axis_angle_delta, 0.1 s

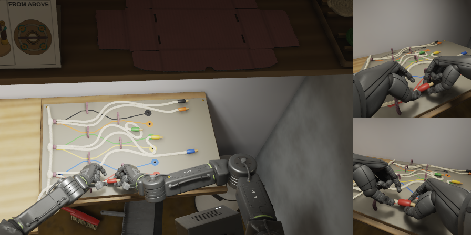R 485 113 36, 12 58 -80, 98 -20 0, 6, tips 13 24 104, 13 49 105, 5 37 57, -8 35 51, -18 34 46. L 490 152 55, -7 -57 -82, -99 13 0, 13, tips 13 -21 105, 13 -57 106, 6 -36 63, -9 -34 55, -18 -33 50. Base. Camera -134 275 1385, 50 -27 -82, -28 -95 14

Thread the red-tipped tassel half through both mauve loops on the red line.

right position: -0.1 -0.1 0.0; rotation: -0.88 0.43 -0.18 0.1; gripper: 0.0; thumb: 0.0 0.4 -0.1; index: 0.0 -0.4 -0.1; middle: 0.0 0.0 0.0; little: 0.0 0.0 0.0
left position: -0.2 -1.2 -1.6; rotation: -0.03 0.03 1.00 2.0; gripper: 1.3; thumb: 0.0 0.0 0.0; index: 0.0 0.0 0.0; middle: -0.1 0.0 0.0; little: 0.0 0.0 0.0
base: 0.0 0.0 0.0
